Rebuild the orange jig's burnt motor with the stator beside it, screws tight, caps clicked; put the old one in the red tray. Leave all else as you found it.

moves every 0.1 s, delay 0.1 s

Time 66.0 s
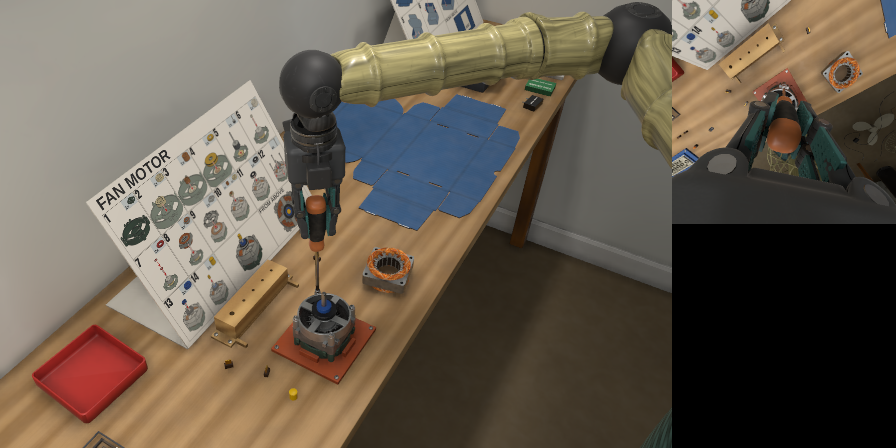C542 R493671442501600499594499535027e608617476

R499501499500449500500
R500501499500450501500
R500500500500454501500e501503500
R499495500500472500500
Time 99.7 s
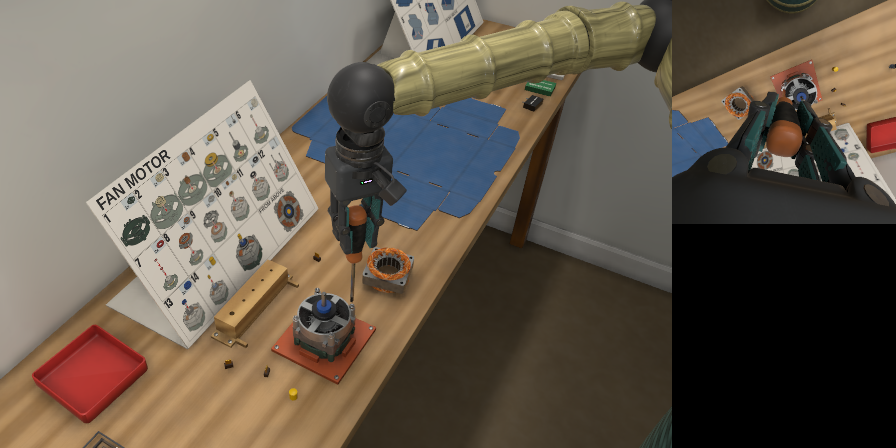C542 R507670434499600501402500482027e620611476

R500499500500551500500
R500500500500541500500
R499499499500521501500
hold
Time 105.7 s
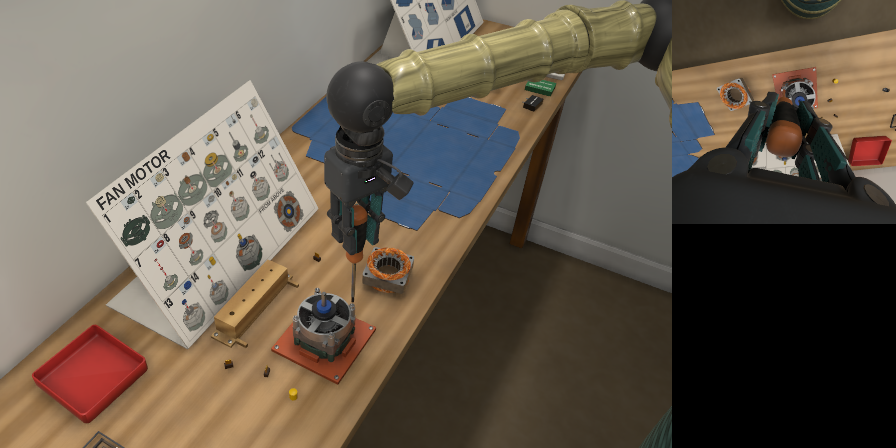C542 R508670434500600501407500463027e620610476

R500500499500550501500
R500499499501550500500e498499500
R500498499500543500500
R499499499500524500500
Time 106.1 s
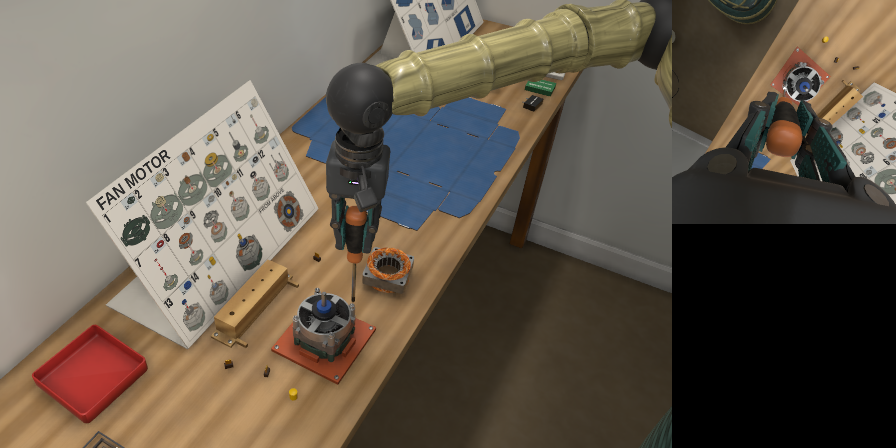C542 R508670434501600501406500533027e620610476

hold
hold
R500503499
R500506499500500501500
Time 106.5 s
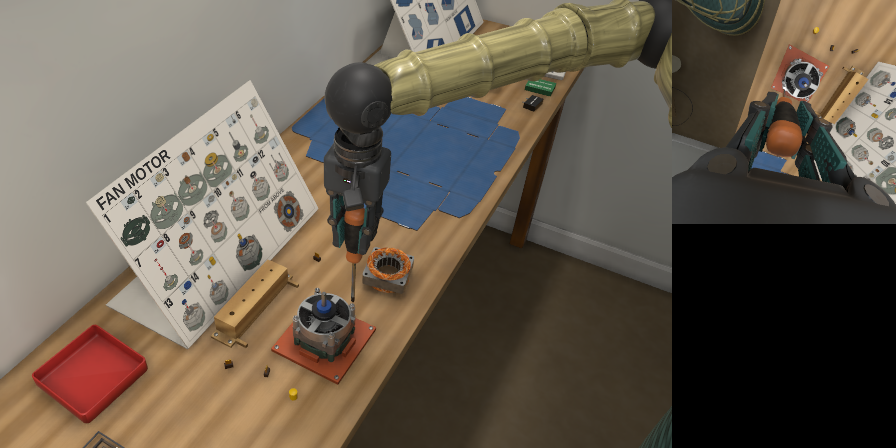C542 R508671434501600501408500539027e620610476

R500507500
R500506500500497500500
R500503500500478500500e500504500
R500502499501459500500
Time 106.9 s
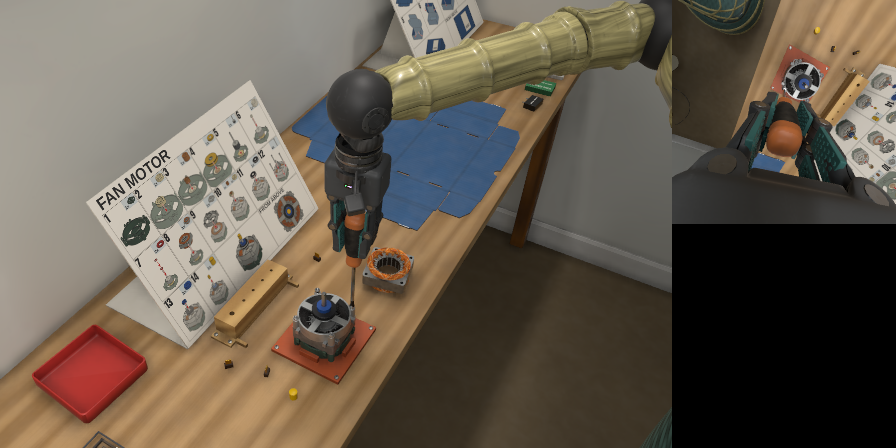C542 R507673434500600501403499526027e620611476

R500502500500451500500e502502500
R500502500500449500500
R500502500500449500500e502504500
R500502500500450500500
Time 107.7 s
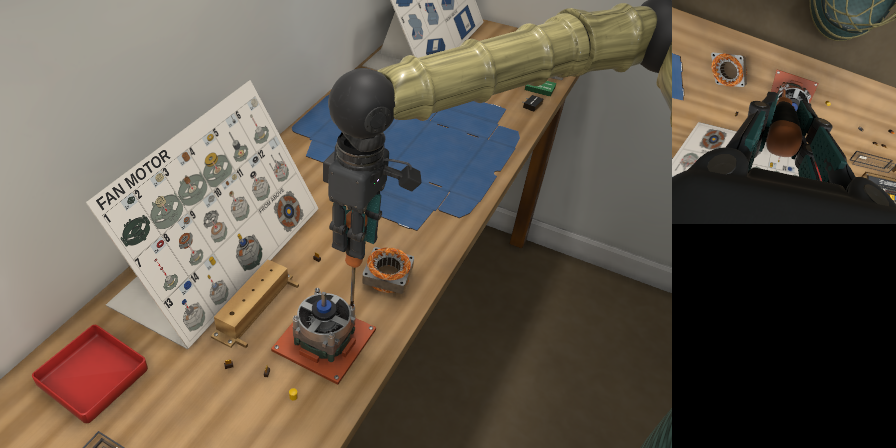C542 R508673434499600500466500406027e621612476

R500503500500450499500
R500503500501450499500e498501500
R500503499501449500500
R500503500501448500500e499503500
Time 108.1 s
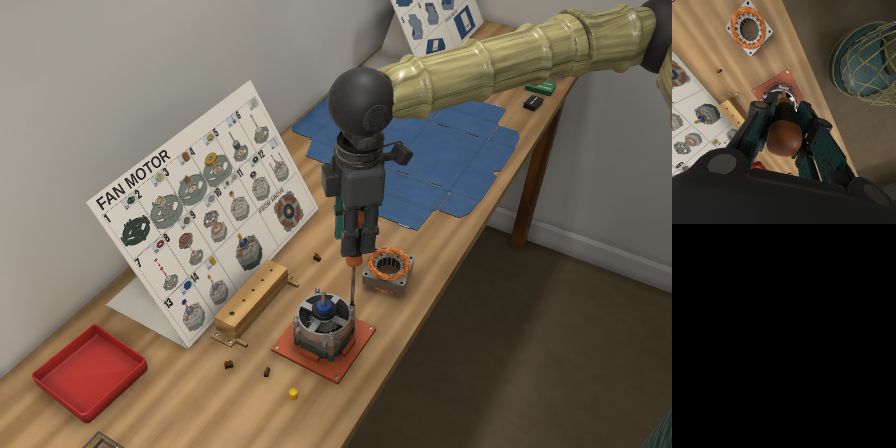C542 R507673434499600499540500408027e621612476

R500503500500448499500
R500503500500448499500e497501500
R500499499501459500500
R500494499501479500500
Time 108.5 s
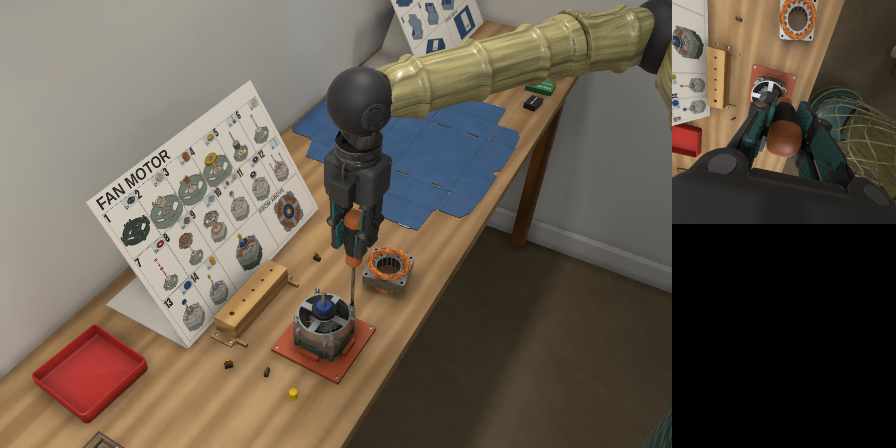C542 R507673434500600499590500456027e621612476

R500490500500498500500
R499491500500509500500
R499495498500518500500e499499500
R498498495500528499500e494500500
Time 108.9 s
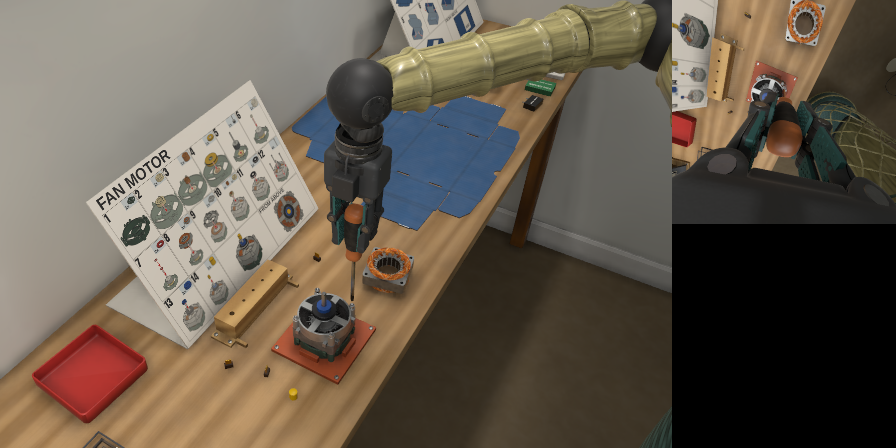C542 R507669434500600499585500448027e620611476

R496499493500537499500e494500501
R495500492500544500500e492498500
R495500491500547500500e491499500
R496500491500548500500e492498500
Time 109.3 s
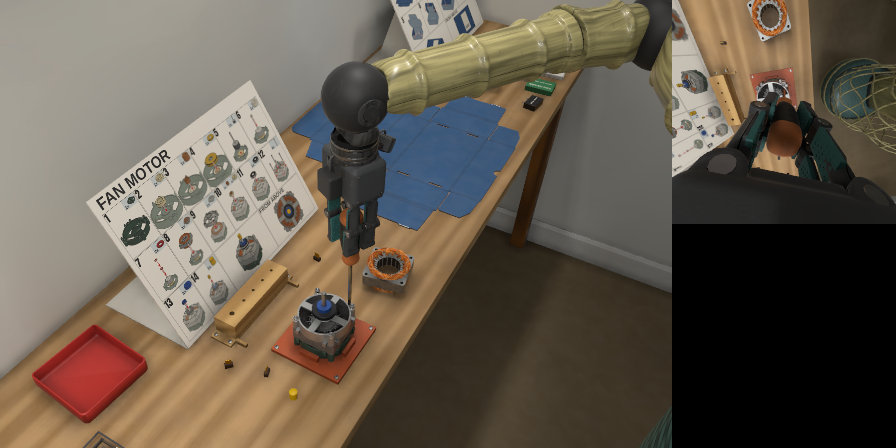C542 R505669431500600499538499408027e617610476

R496500491500549500500e493496500
R495500492500549500500e492498500
R495499492500549500500e492498500
R495500491500549500500e491499500
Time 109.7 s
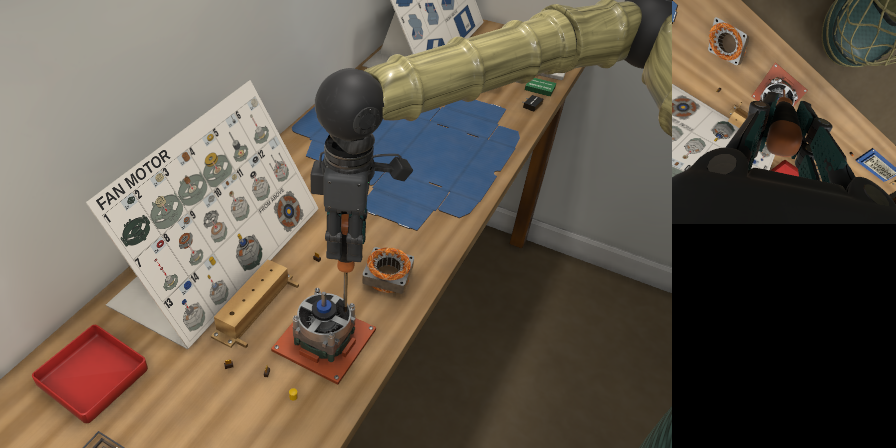C542 R504670428500600500466500406027e614609476

R495500491500549500500e492496500
R495500491500549500500e492496500
R495499492500548500500e492498500
R495500492500548500500e492498500
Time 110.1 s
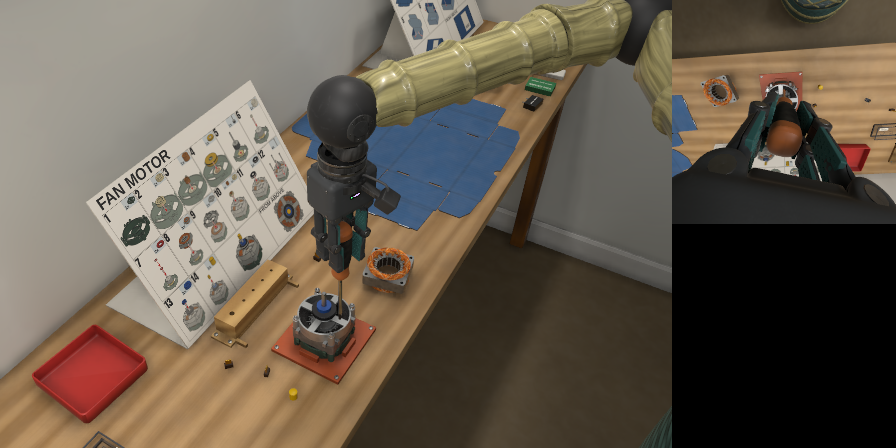C542 R501670424500600500411500454027e610608476

R495500491500548501500e491497499
R496500491501547501500e491497499
R497499493500542500500e492498499
R497500494500535500500e494500500
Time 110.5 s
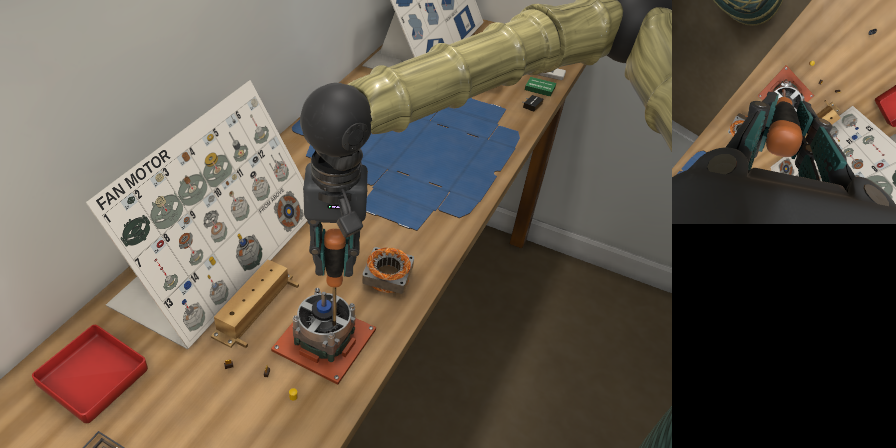C542 R500670421500600501402500520027e606607476

R497503495500524501500e496501500
R498504497500514501500
R500502499500506500500
hold
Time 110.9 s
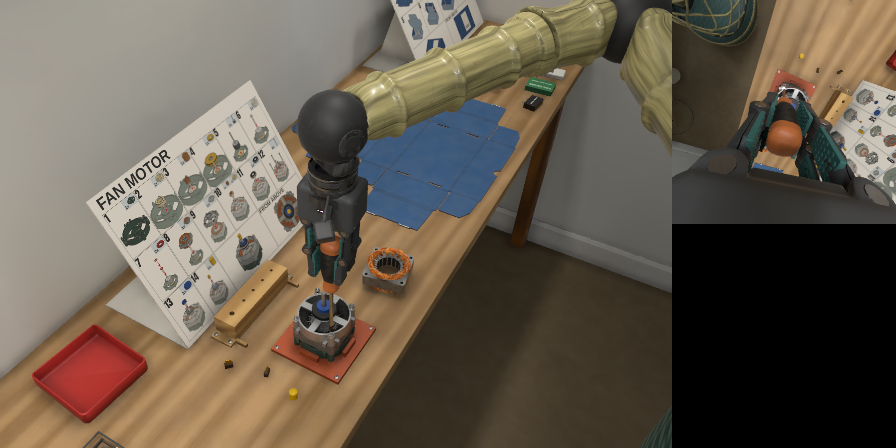C542 R499671420500600501410499544027e605607476

hold
R499501498
R499504498
R500506498
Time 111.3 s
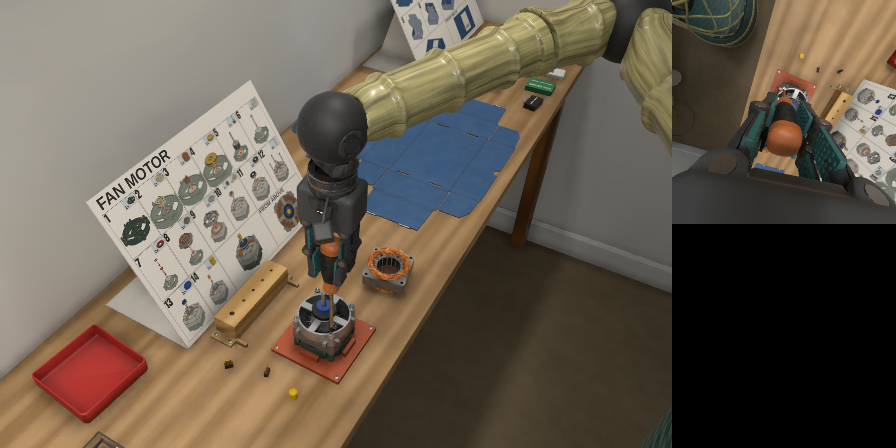C542 R499672419500600501410499544027e604607476

R500506499500497500500
R500503500500479500500
R500502500500460500500e501503500
R500502500500451500500
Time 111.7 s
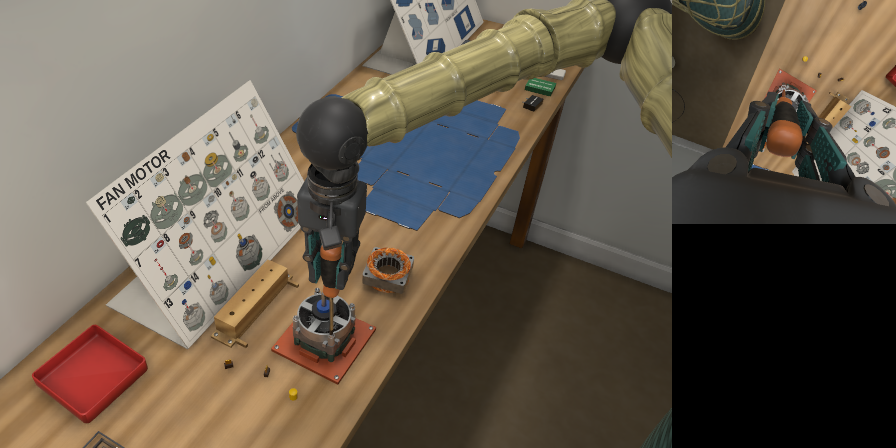C542 R499673419500600501401500515027e604608476

R500502500500450500500e501504500
R500502500500450500500
R500502499500449500500e501502500
R500502499500450500500
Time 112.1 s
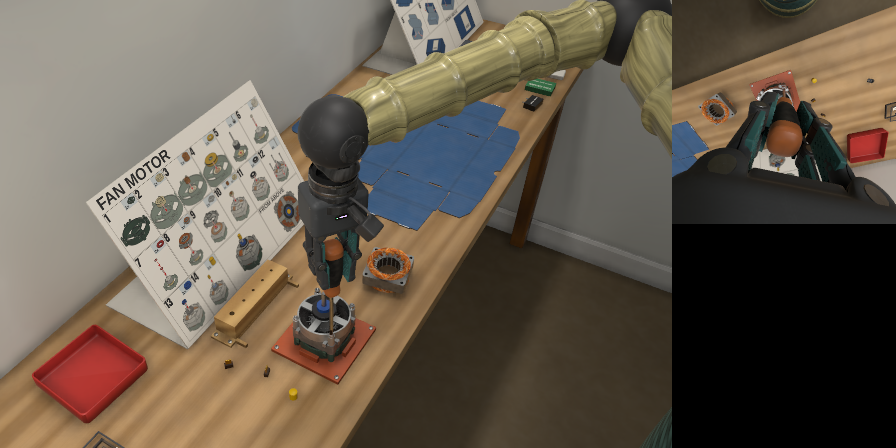C542 R499673419499600501417500444027e605608476

R500502499500449500500e500505500
R499502500500449500500
R499502500500449500500e500503500
R499502499500449500500
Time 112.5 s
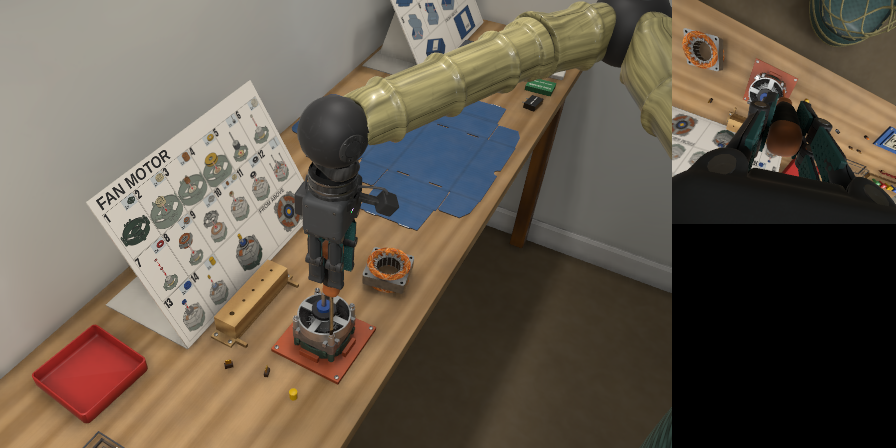C542 R499673419500600500479500402027e605609476

R500502499500449500500e500503500
R500502499499450500500
R500502500499450500500e500505500
R500502499499449500500
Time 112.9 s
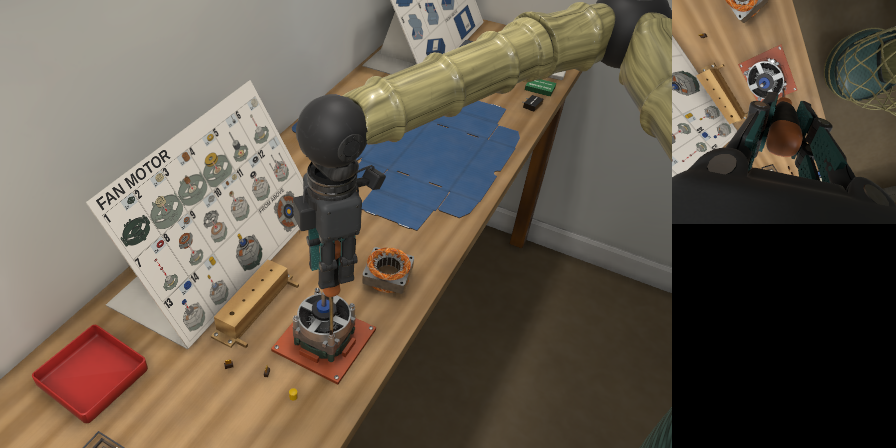C542 R499673419500600500551500414027e605610476

R499502499499449500500
R499502499500450500500e499502500
R500502499500450500500
R500501499499449500500e500503500
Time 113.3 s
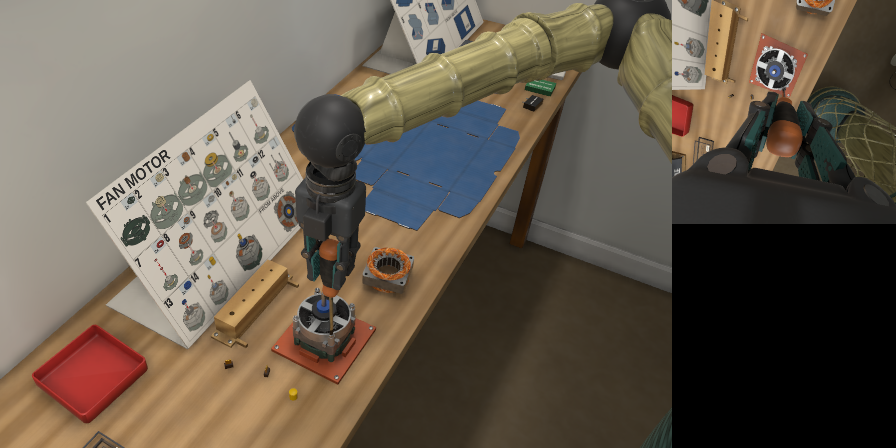C542 R498673419501600500596499472027e604610476

R500501499499449500500
R500501499499449500500e499505500
R500501499500449500500
R500501499500448500500e500502500
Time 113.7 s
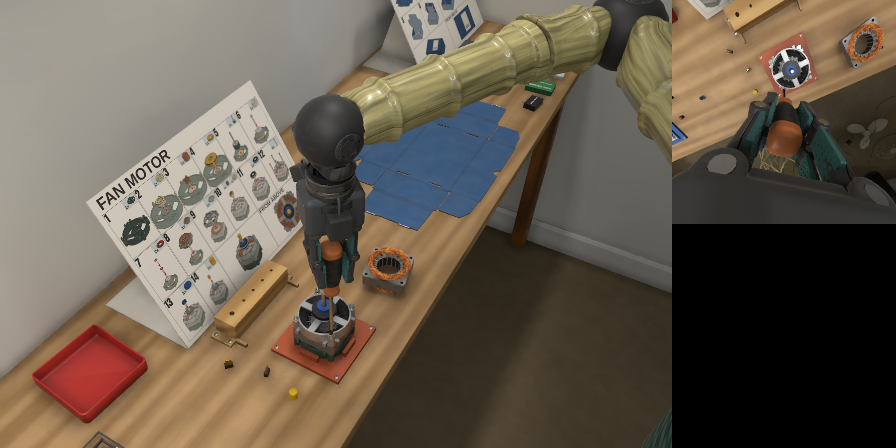C542 R499673419501600500589499546027e604611476

R500501499499448500500
R500501500499447500500e501503500
R500501499500448500500
R500496499500465500500
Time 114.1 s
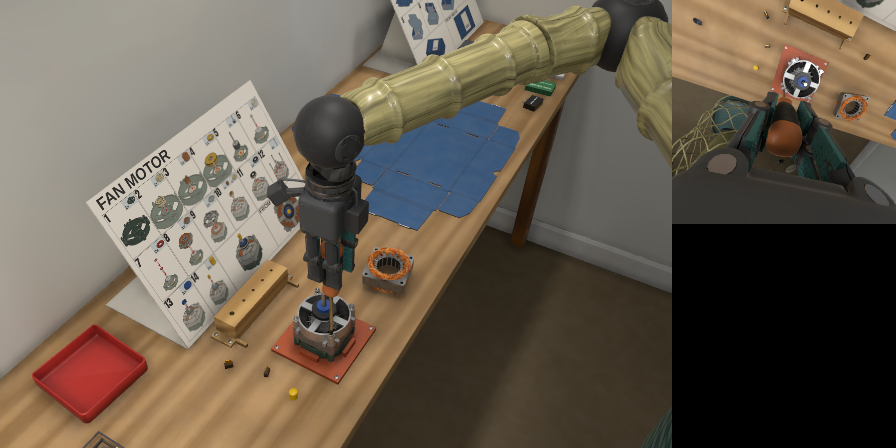C542 R499673419501600501530499595027e604611476

R500491499e501499500
R500491500499512500500
R500496500500531500500e500499500
R499499500500542500500e499501500
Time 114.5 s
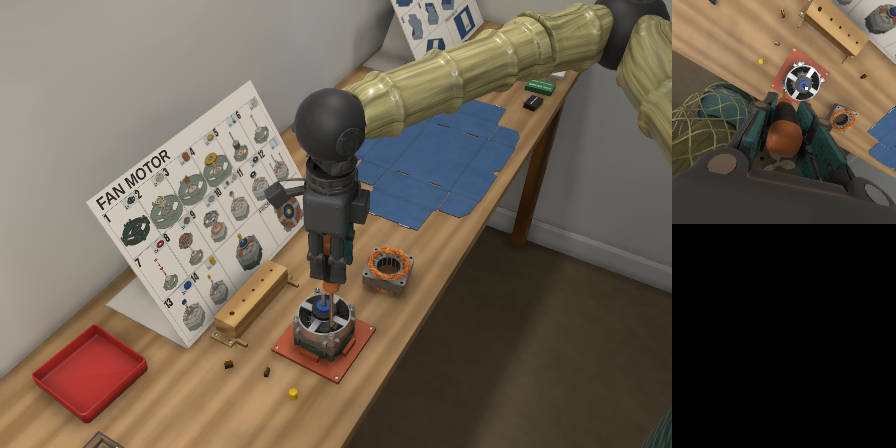C542 R499671419501600500540499592027e604610476

R499500499500548500500
R500499499500551500500e501497500
R500499499500551500500
R500500500500551500500e501499500
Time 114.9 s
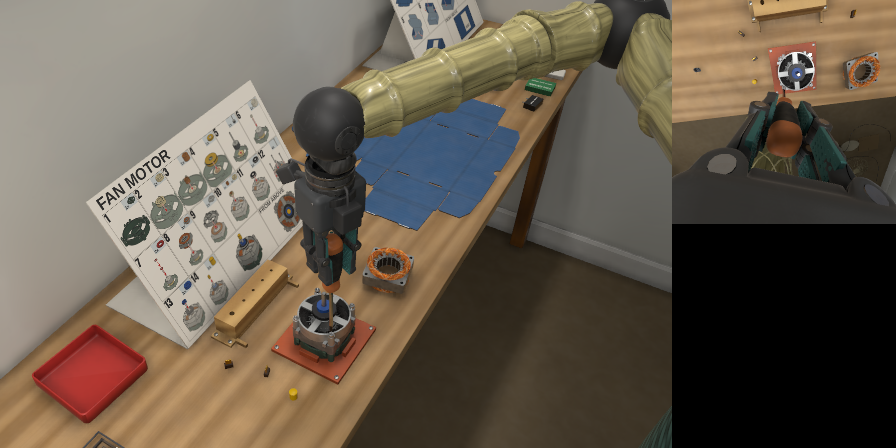C542 R499671419501600500591499540027e604609476

R499499500500552500500
R500499500500552500500e501500500
R500499499500551500500
R500500499500551500500e501499500
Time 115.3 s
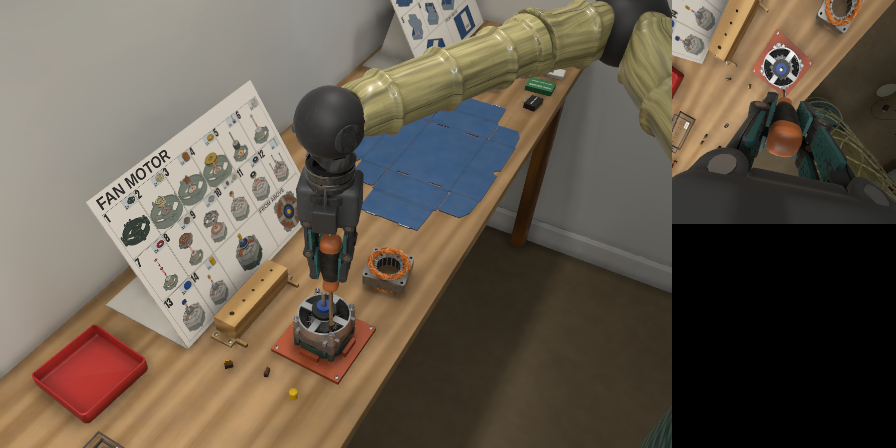C542 R499671419501600499593499464027e604609476

R500499499500552500500
R500500500500552500500e501501500
R500500500500551500500
R500500499500550500500
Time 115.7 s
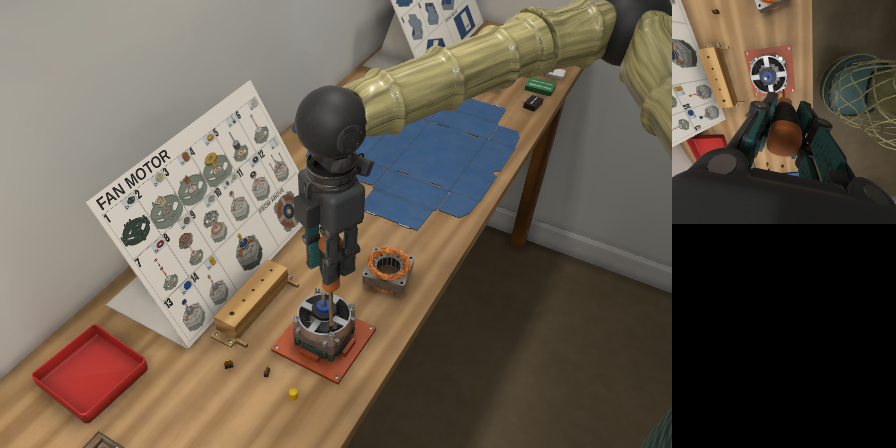C542 R499671419500600499541499409027e605608476

R500499499500550501500e502499500
R500499499500550501500
R501500500500549500500e501498500
R500499499500549500500e499499500
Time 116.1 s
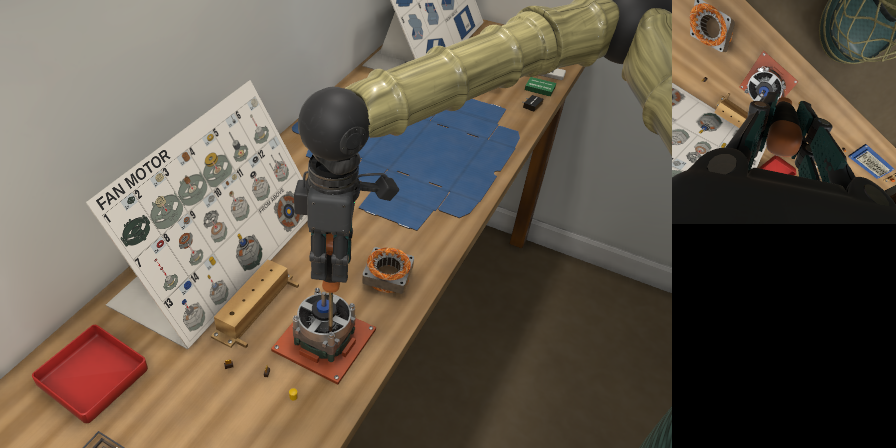C542 R499671419499600500468500405027e605607476

R500499499500550500500
R500499499500549500500e500497500
R500499499500549500500
R500500499500549500500e499499500
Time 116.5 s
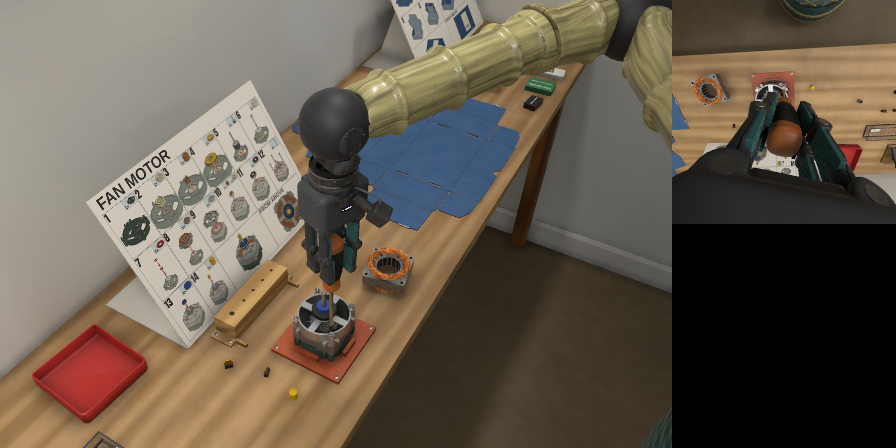C542 R499671419499600501412500453027e605606476

R500500499500550500500
R500500499500550500500e498501500
R500499499500542501500
R500500500500522501500
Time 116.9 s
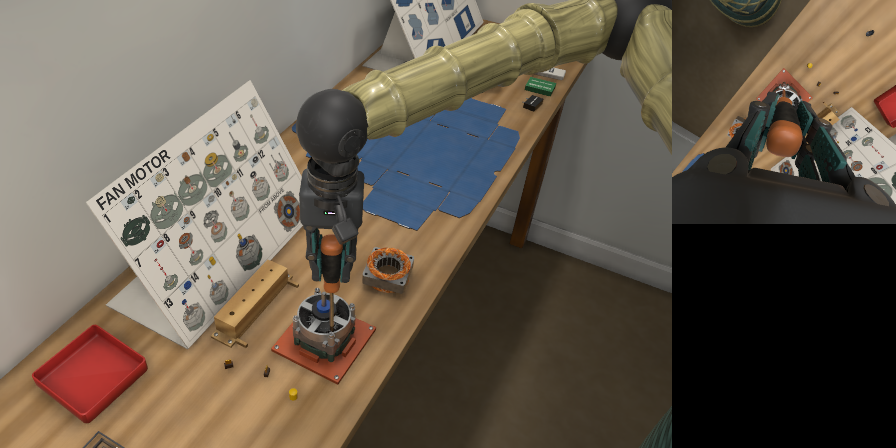C542 R499671419500600501402499521027e604606476

R500500500
hold
R499499499500500500500
R500500499
R500503499
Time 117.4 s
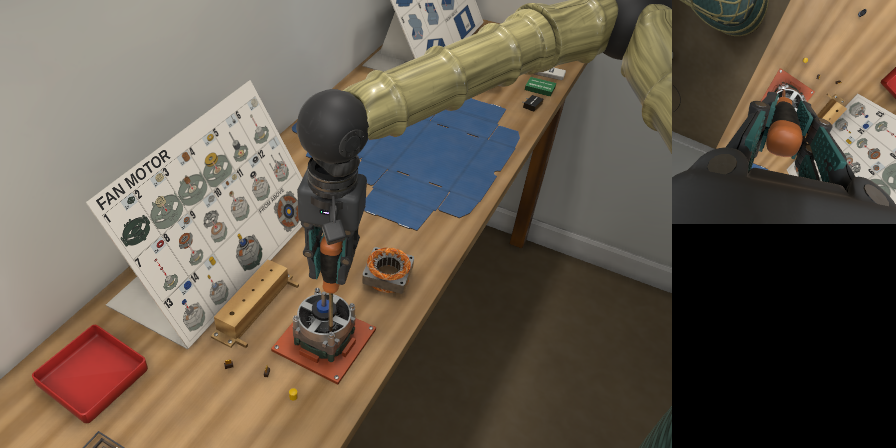C542 R499671419499600501404499527027e605606475

R500505499
R500506499
R500505499500493499500
R500503500500473500500e500505500
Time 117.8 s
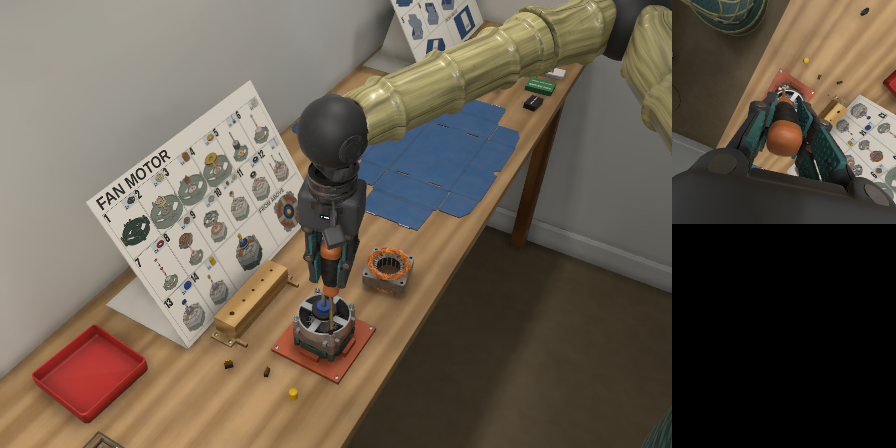C542 R499673419500600502403500523027e604606476

R500502500500456500500
R500501500499451500500e502503500
R500501500500450500500
R500501499500449500500e501502500
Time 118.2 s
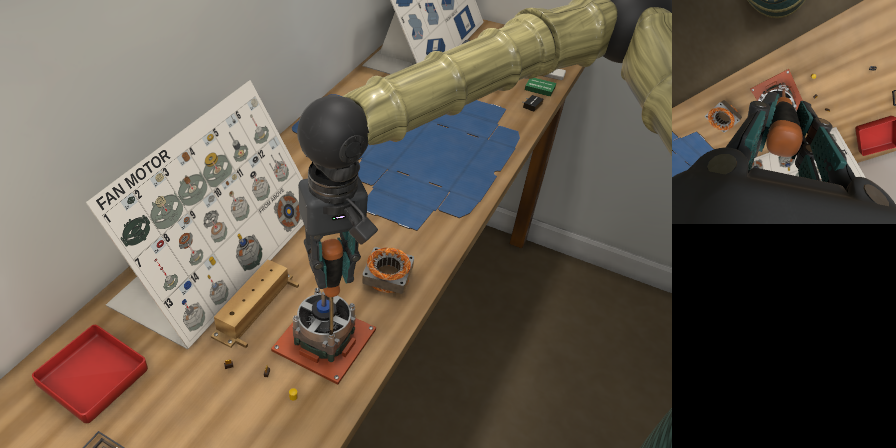C542 R499673419499600501411500455027e605607476

R500501499500449500500
R500501499500449500500e500503500
R499501500499450500500
R499501500499450500500e500504500
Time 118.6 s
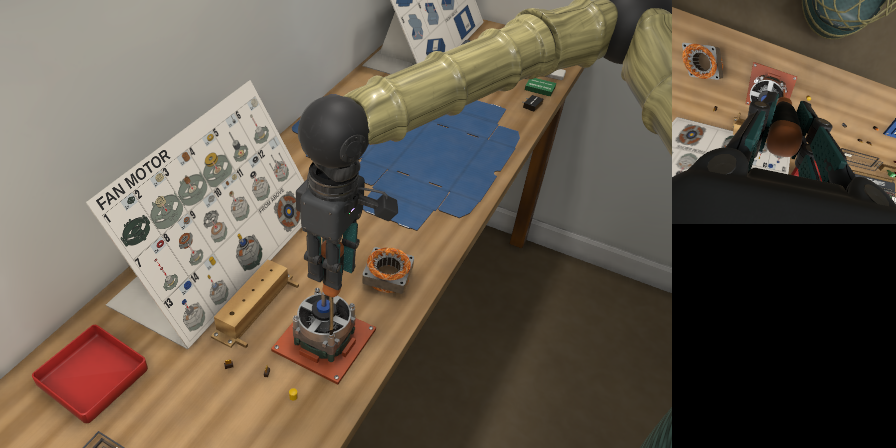C542 R499673419499600500466500406027e605608476

R500501499500449500500
R500501499500449500500e499504500
R500501499499450500500
R499501499499450500500e499503500
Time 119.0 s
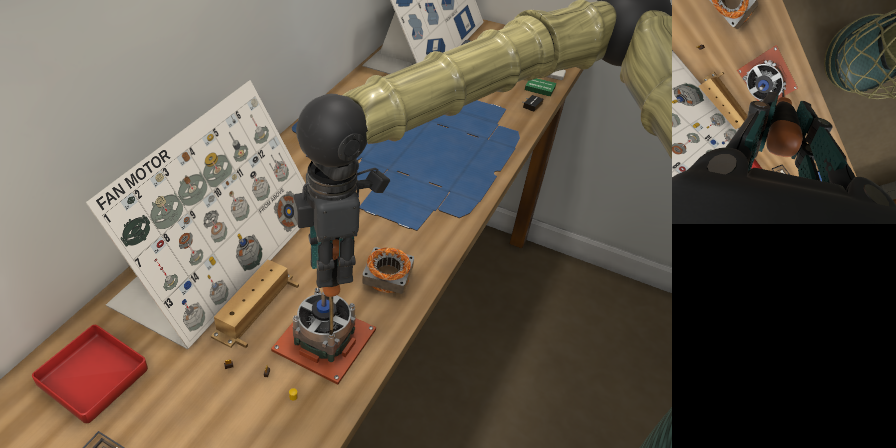C542 R499673419500600499541500409027e605608476

R499501499499450500500
R500501499499449500500e500502500
R500501499499450500500e499505500
R500501499500450500500
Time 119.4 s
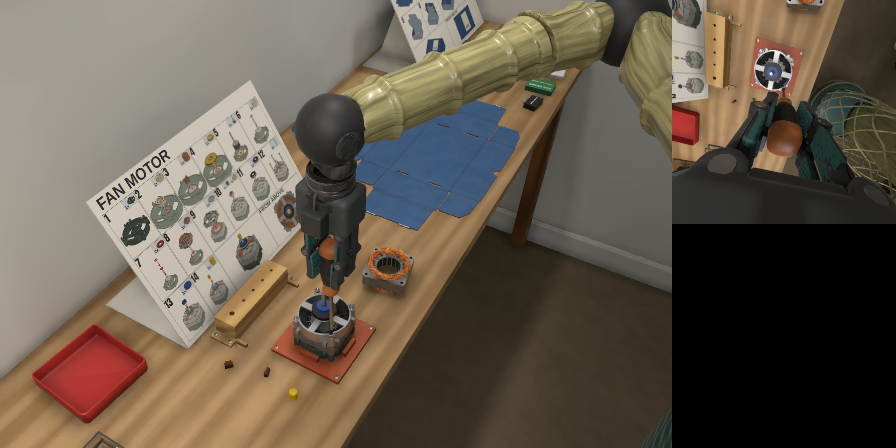C542 R499673419501600499592499461027e604609476

R500501499499450500500e497502499
R500501499499450499500
R500501499500449499500e497504500
R500501499500449500500
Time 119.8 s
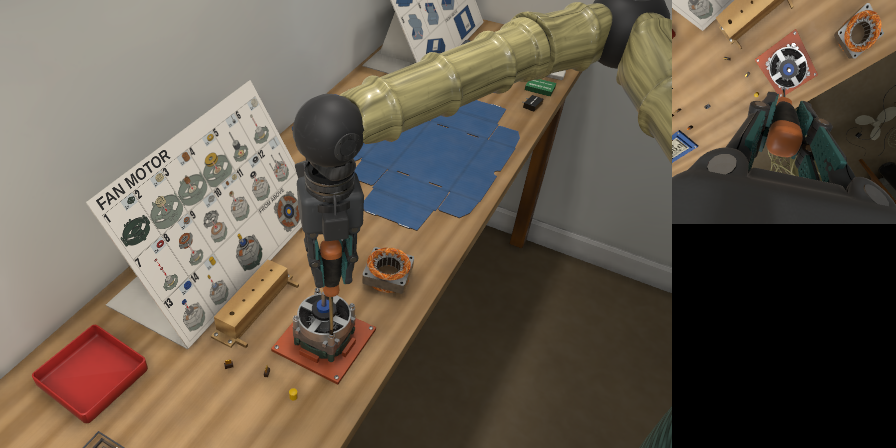C542 R498673419502600500593498536027e603610476

R500501499499450500500
R500501499499450500500e500503500
R500501499499450499500
R500500499499453499500e500501500
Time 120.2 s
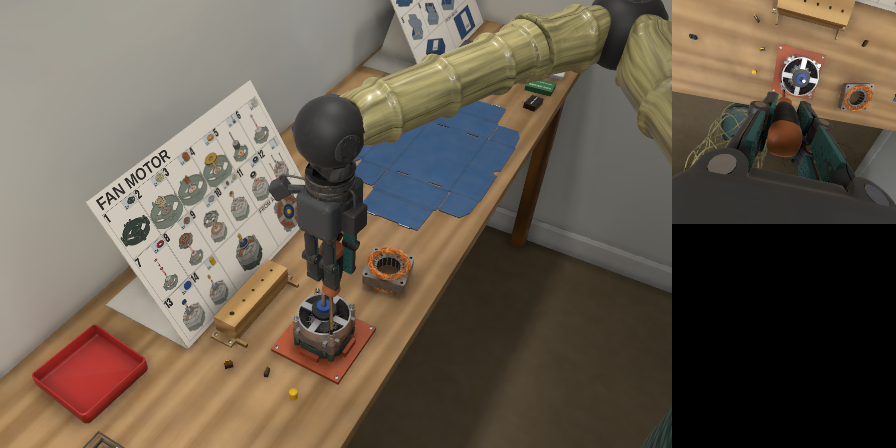C542 R499673419502600501543498590027e603610476

R500495499499471500500
R500490499499493500500
R500491499499515500500
R499496500500533500500e500499500
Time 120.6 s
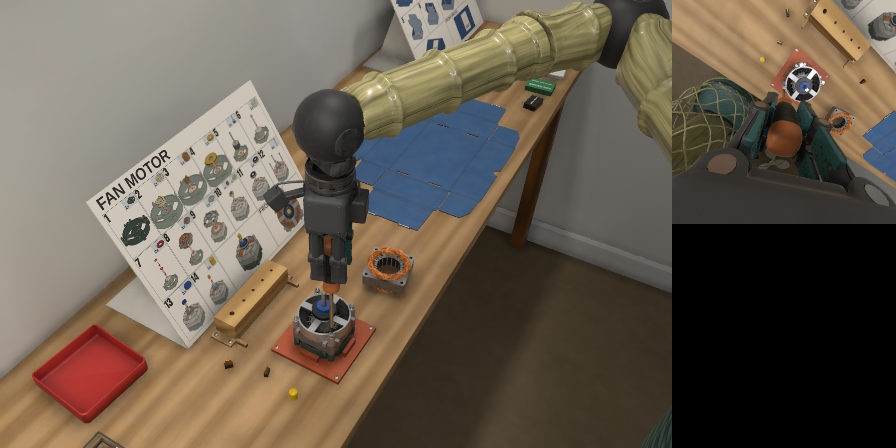C542 R499670419502600500529500596027e604609476

R499499500501544500500e499500500
R500500500501549500500
R500500499500550500500e501498500
R500499499500551500500e500502500
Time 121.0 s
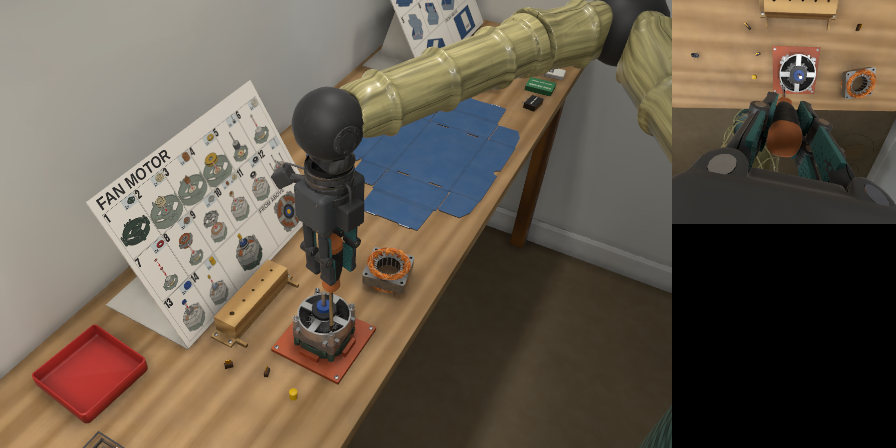C542 R498670419502600500584499554027e604608476

R500500500500552500500
R500500500500552500500e502498500
R500499499500551500500
R500499499500551500500e501500500
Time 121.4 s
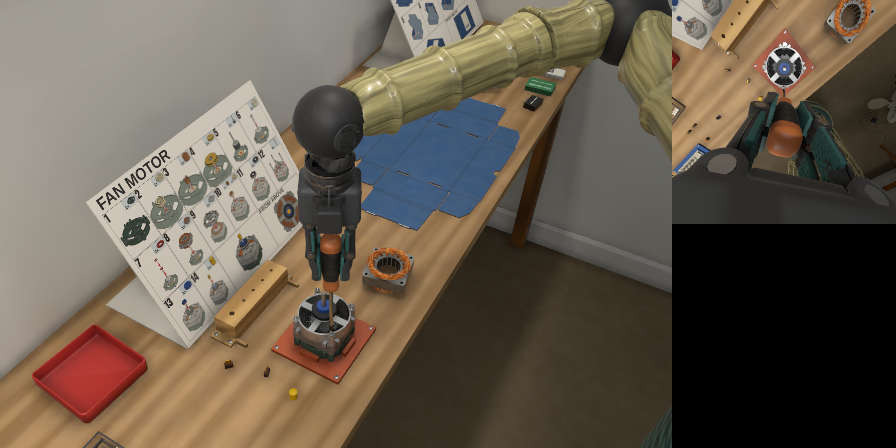C542 R498671419501600499598499478027e604608476

R500499499500551500500
R500500500500552500500e502499500
R500500500500552500500
R500499499500551500500e501499500
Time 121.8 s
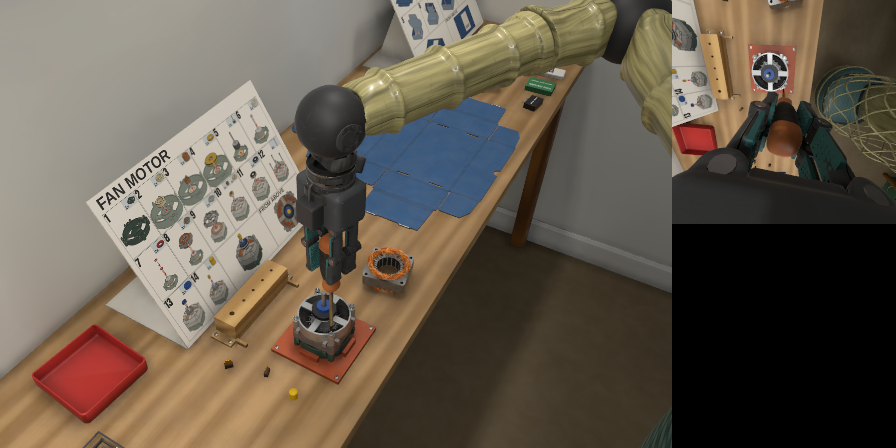C542 R499671419500600499554499416027e605607476

R500499499500550500500
R500500499500550500500e501498500
R500499500500549500500
R500500499500549500500e500499500
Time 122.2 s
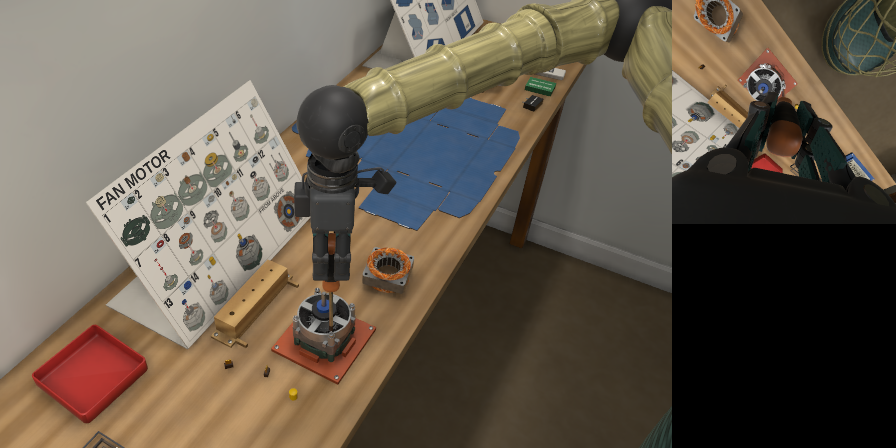C542 R499671419499600499482499402027e605606476

R500500499500550500500
R500500499500550500500e500499500
R500499499500549500500
R500499499500549500500e499500500
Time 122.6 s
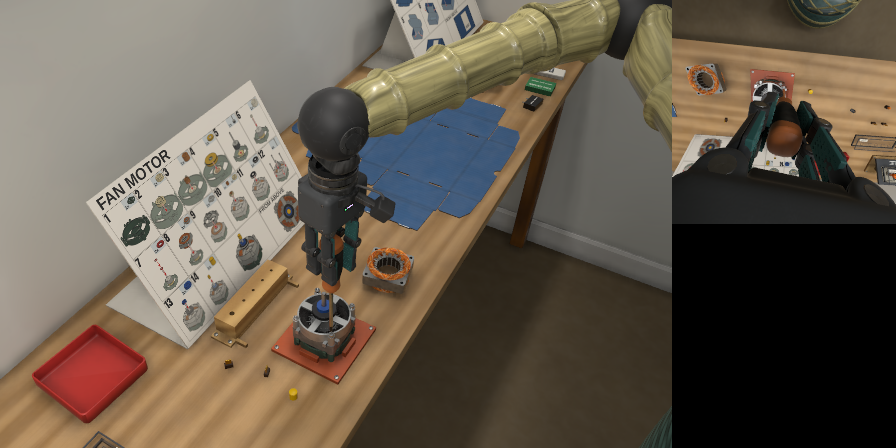C542 R499671419499600500420499440027e605605475

R500499499500550500500
R500500500500550500500
R500499500500550500500e498497499
R500499499500538500500
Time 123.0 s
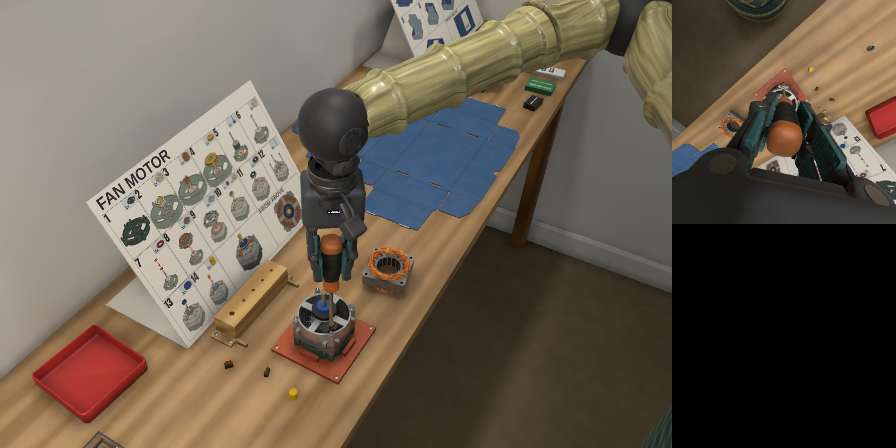C542 R499671419500600501401499511027e605604475

R500499499500518500500
hold
hold
R500503499
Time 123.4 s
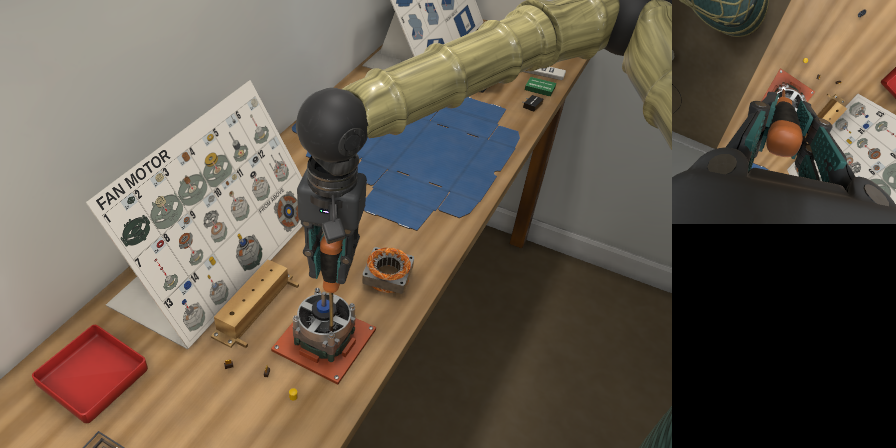C542 R499671419500600501404499527027e605604475

R501506500
R501507500
R500506500500497500500
R500504499500480500500e501505501
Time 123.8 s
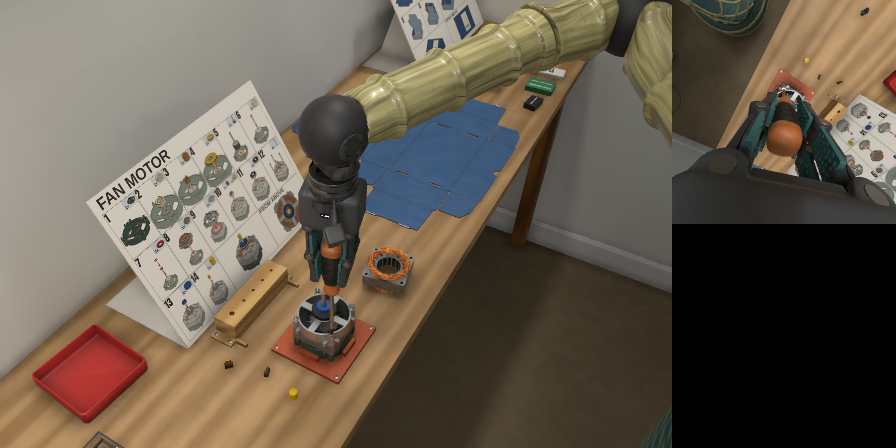C542 R499673419499600501403499525027e605605475

R500502499500460500500e502506501
R500502499500451500500
R500502500500450499500e502503501
R500502499500449499500
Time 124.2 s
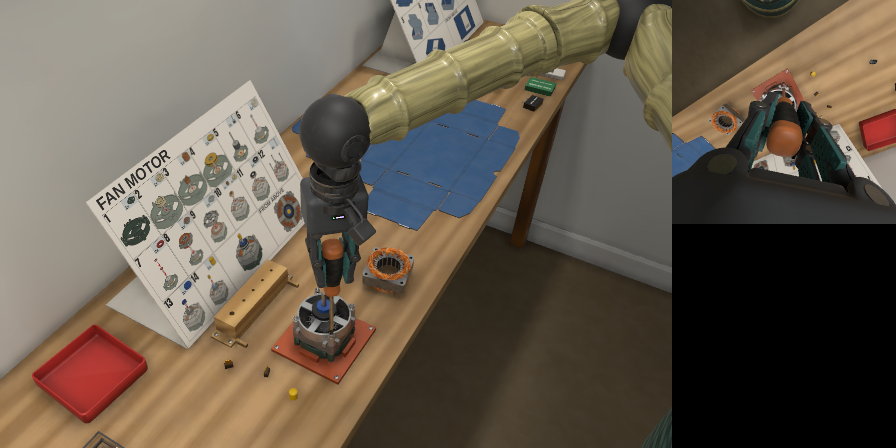C542 R499673419499600501408499461027e605606476

R500502499500449499500e499502500
R500502499500449500500
R500502500500449500500e500505500
R500502499500449499500
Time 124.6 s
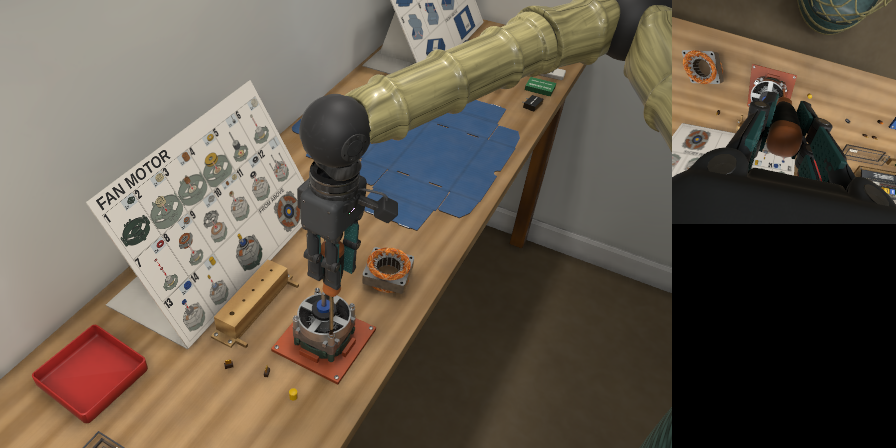C542 R499673419499600500460499408027e606607476

R499502499500449499500e500503501
R500502499500449499500
R500502499500449499500e500503501
R500502499499449499500
